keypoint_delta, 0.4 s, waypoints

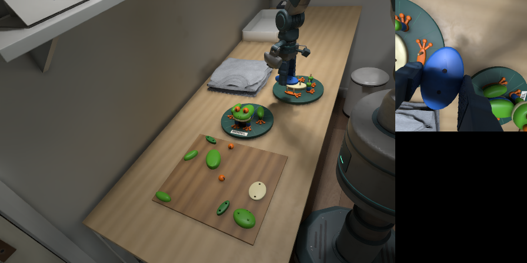R 250 606 915, -7 100 -7, -66 -10 -75, 57. Base. Camera 748, -12 66 74, 98 18 0

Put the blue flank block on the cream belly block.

R571534586487499506524501492 B500500500
